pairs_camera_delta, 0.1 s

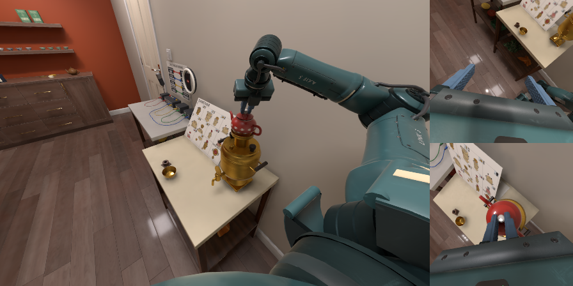R 114 -122 525, -2 41 91, 100 -2 3, 14. L -492 194 166, 11 15 98, 99 9 -13, 110. Base. Camera 601, 0 -81 -58

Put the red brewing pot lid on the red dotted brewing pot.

R: position x=+0 y=+2 z=+2 grip=-5 | L: position x=+0 y=+0 z=+0 | base forward=+0 left=+0 turn_left=+0.0
